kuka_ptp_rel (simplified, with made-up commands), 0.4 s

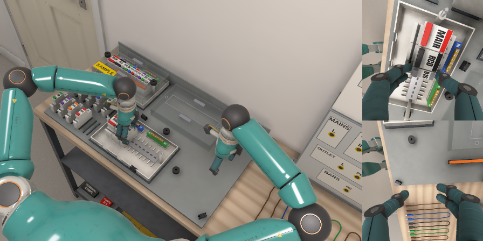R joints 145 89 -89 115 118 -97 73, 429 -253 188, 1 0 -100, 96 -28 1, 55, tips 0 -37 146, 12 36 147, -12 36 147. L joints 135 60 -93 104 -71 81 68, 492 99 77, 0 0 -100, 100 -3 0, 44, tips 0 29 145, 12 -26 146, -12 -38 147. Torso joints 352. Base. Camera -137 -274 1126, 57 17 -80, 35 -94 6

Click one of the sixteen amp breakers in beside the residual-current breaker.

R: PTP_REL {A1 0.01, A2 -0.05, A3 0.00, A4 -0.11, A5 0.00, A6 -0.04, A7 -0.05}
R: GRIP(55.7)
L: PTP_REL {A1 -0.08, A2 -0.16, A3 0.01, A4 -0.17, A5 -0.05, A6 -0.02, A7 -0.02}
L: GRIP(28.1)
L: SET_thumb({thumb_x 0.0, thumb_y -4.7, thumb_z 0.5})
L: SET_index({index_x 0.0, index_y 10.9, index_z 0.1})
